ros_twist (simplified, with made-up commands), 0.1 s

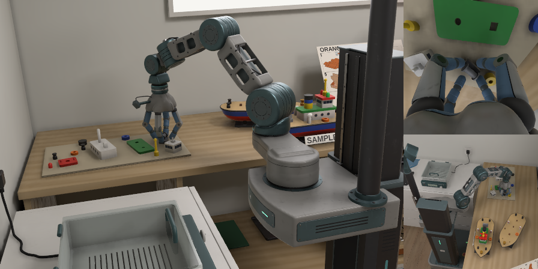R 323 -519 33, 0 0 -100, -41 -91 0, 42, tips 0 -30 158, 30 0 157, 0 31 158, -30 0 157. Base. Camera 548 1013 557, -22 -92 -32, -97 25 -4

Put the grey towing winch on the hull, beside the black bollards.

twist: {linear: {x: 0.000, y: 0.000, z: 0.000}, angular: {x: 0.00, y: 0.00, z: 0.00}}
gripper: {position: 0.036}
thumb: {thumb_x: 0.000, thumb_y: 0.048, thumb_z: 0.000}
index: {index_x: -0.051, index_y: 0.000, index_z: -0.007}
middle: {middle_x: 0.000, middle_y: -0.048, middle_z: 0.000}
ring: {ring_x: 0.044, ring_y: 0.000, ring_z: -0.004}
cmd_vel: {linear: {x: 0.000, y: 0.000}, angular: {z: 0.00}}
